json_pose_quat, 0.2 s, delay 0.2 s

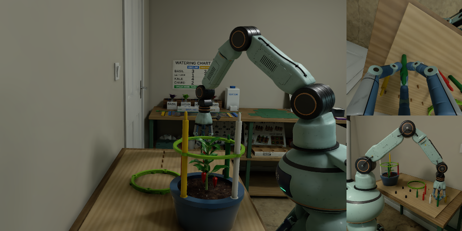R 335 -397 848, 1 0 -100, 7 100 0, 11, tips 0 -14 146, 11 7 146, -12 7 146. Base. Camera 458 1079 1257, 2 -98 -19, -100 -3 2
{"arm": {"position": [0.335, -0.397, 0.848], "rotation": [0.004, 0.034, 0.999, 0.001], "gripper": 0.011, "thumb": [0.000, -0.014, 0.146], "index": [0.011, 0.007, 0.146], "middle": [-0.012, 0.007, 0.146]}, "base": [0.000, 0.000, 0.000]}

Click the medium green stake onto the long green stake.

{"arm": {"position": [0.335, -0.397, 0.857], "gripper": 0.000, "thumb": [0.000, -0.001, 0.139], "index": [-0.006, -0.003, 0.136], "middle": [0.005, -0.002, 0.135]}}
